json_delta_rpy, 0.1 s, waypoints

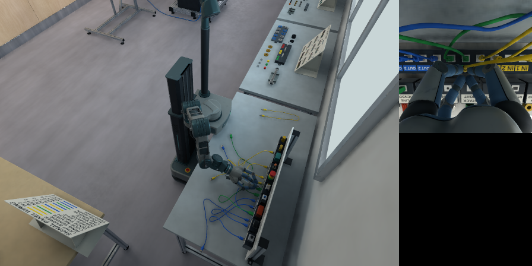R 493 -377 98, 96 -2 -28, 21 70 68, 13, tips 0 -20 157, 18 0 158, 0 13 154, -13 0 154. Base. Camera 452 -1027 1385, -25 54 -81, 91 41 -1

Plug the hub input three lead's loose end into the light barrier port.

{"arm": {"position": {"x": -0.1, "y": 0.2, "z": 0.0}, "rotation": {"roll": -0.1, "pitch": 0.1, "yaw": -0.1}, "thumb": {"thumb_x": 0.0, "thumb_y": 3.0, "thumb_z": -1.0}, "index": {"index_x": -6.1, "index_y": 0.0, "index_z": -2.1}, "middle": {"middle_x": 0.0, "middle_y": 2.0, "middle_z": 1.0}, "ring": {"ring_x": -2.0, "ring_y": 0.0, "ring_z": 1.0}}, "base": {"forward": 0.2, "left": 0.0, "turn_left": 0.1}}
